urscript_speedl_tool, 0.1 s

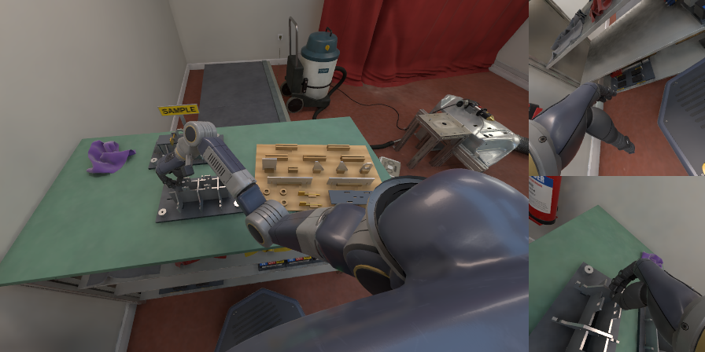R -305 540 383, -10 100 -1, -99 -10 -10, 0, tips 15 40 124, 24 53 125, 5 54 125, -10 43 56, -22 42 51. L -267 982 -149, 0 100 0, 47 0 -88, 96, tips 15 12 123, 21 -106 124, 4 -106 125, -13 -107 122, -28 -104 102. Base. Head -28 52. Camera 1505, 0 79 61, 100 0 0

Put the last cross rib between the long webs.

speedl(in_tool([-0.002, -0.003, 0.024, 0.00, 0.00, 0.00]), a=5) # right
rq_move(255) # right
set_thumb([0.000, 0.000, 0.000]) # right
set_index([0.000, 0.000, 0.000]) # right
set_middle([0.000, 0.000, 0.000]) # right
set_ring([0.000, 0.000, 0.000]) # right
set_little([0.000, 0.000, 0.000]) # right
speedl(in_tool([0.000, 0.000, 0.000, 0.00, 0.00, 0.00]), a=5) # left
rq_move(0) # left
set_thumb([0.000, 0.000, 0.000]) # left
set_index([0.000, 0.000, 0.000]) # left
set_middle([0.000, 0.000, 0.000]) # left
set_ring([0.000, 0.000, 0.000]) # left
set_little([0.000, 0.000, 0.000]) # left
set_base([0.000, 0.000, 0.00])
set_head([0.00, 0.00])
